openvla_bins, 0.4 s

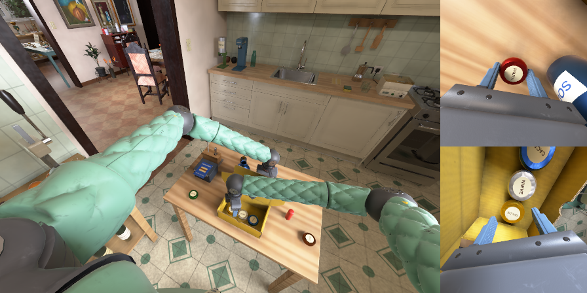R 70 319 850, 0 74 67, 8 67 -74, 73. L 264 212 979, 0 74 67, -98 -15 17, 55. Base. Camera 1623, 0 -74 -67

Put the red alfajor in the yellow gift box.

168 115 71 129 77 82 170 128 83 69 128 128 128 123 128 128 128
